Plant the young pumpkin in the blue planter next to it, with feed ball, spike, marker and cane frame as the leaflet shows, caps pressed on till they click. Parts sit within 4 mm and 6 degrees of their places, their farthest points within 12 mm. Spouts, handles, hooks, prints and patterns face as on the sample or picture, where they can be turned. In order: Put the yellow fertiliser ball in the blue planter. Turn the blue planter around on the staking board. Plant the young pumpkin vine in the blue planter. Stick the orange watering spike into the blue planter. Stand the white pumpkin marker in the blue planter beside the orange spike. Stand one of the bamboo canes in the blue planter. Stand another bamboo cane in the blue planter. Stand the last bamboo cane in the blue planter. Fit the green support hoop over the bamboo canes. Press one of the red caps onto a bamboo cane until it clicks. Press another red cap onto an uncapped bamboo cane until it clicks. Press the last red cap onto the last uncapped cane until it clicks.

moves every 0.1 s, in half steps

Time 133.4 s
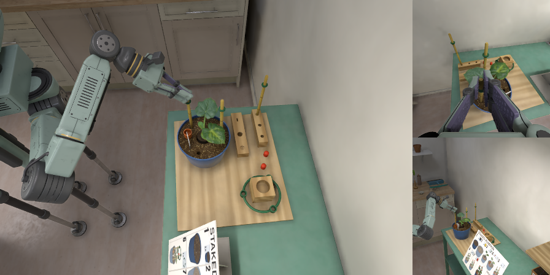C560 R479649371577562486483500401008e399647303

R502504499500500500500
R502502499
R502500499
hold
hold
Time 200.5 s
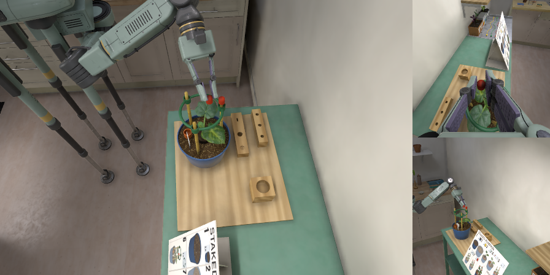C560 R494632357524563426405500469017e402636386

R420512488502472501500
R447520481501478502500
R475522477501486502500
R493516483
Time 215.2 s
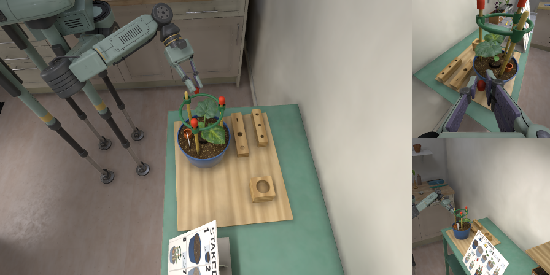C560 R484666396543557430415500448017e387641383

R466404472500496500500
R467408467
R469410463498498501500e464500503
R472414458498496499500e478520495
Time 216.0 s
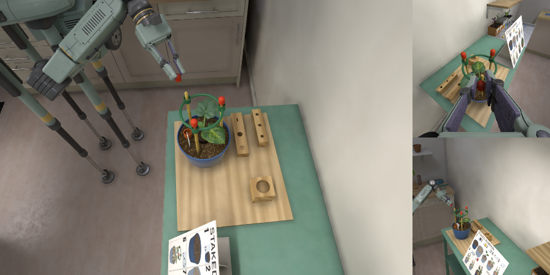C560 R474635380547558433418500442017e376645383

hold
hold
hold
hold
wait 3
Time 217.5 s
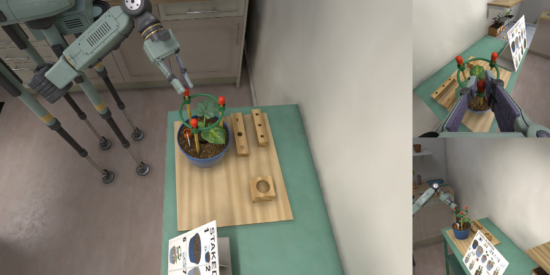C560 R479640371548557433418500442017e375647383

hold
hold
R501510498
R503516495503500503500
R503524495505500505500
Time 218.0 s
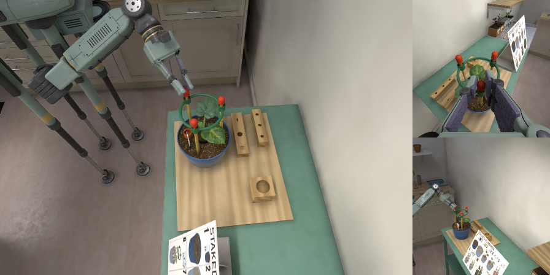C560 R479641371548557433418501442017e375648383

R505528495
R505530495
R505530497506500507500
hold
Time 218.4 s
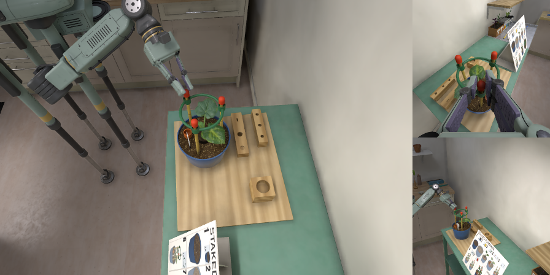C560 R479641371548557433418501442017e375648383

hold
hold
R505536495506500507500
R505540495506500509500
R505542495
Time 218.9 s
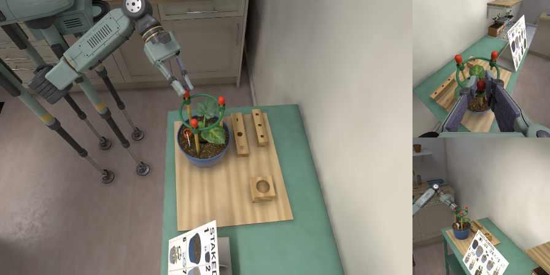C560 R479642371548557433418500442017e375648383

hold
hold
R507542494508500508500
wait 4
R505530497506500507500
R504518499503500503500
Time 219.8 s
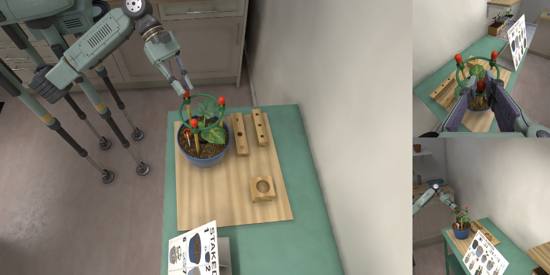C560 R479642371547557433418500442017e376648383

R502510499502500501500
R500504500502500499500
R500502500
R502502499
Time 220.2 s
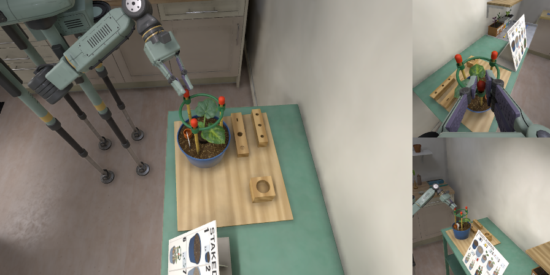C560 R479642371547557433418500442017e375648383

R502502499500500500500
hold
R500502500500500500510
R500502500500500500508
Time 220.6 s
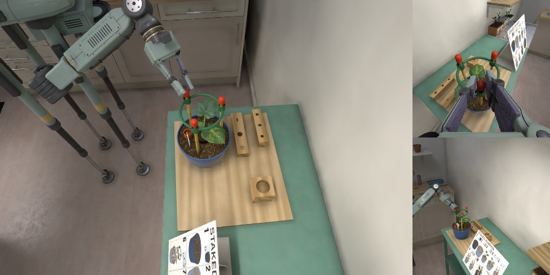C560 R479642371547557433418500442021e375647383

hold
hold
hold
hold
R496484507500500500540
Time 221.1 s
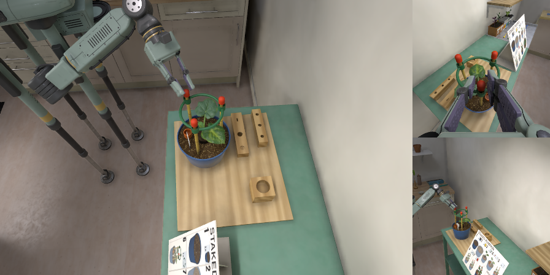C560 R479641371547557433418500442025e375647383

R490468515500500500540
R482452525500500500540
R477442531500500500540
R476436533
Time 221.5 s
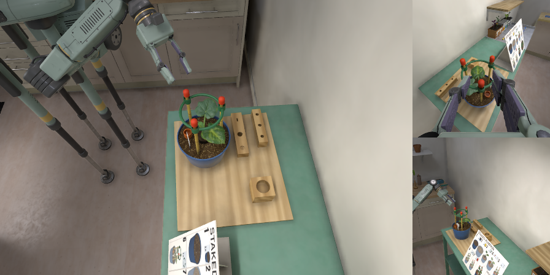C560 R475630377547557433418500442050e375642384

R478442533
R482454527
R486466518e511488503
R494484508e516500498
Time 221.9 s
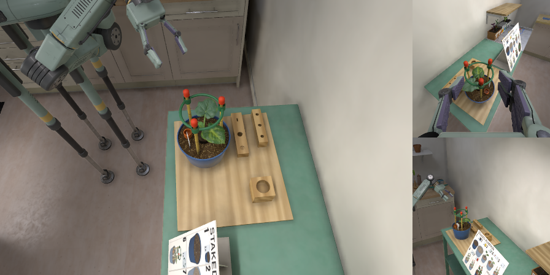C560 R472621382547557433418500442069e377636386

hold
R500500500
hold
hold
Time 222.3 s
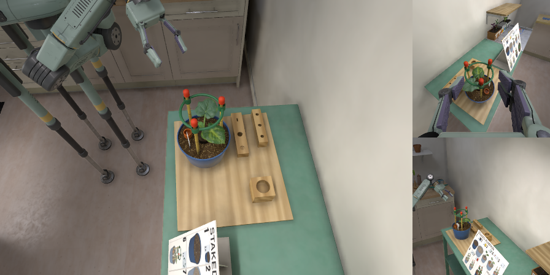C560 R472621383547557433418500442069e377636386

hold
hold
hold
hold
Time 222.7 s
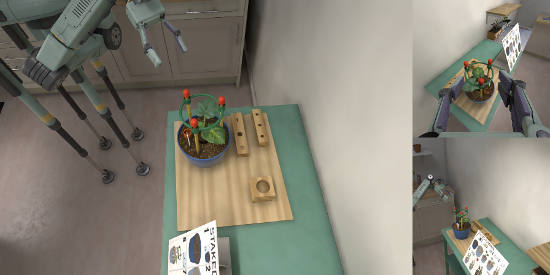C560 R472621382547557433418500442069e377636386

done
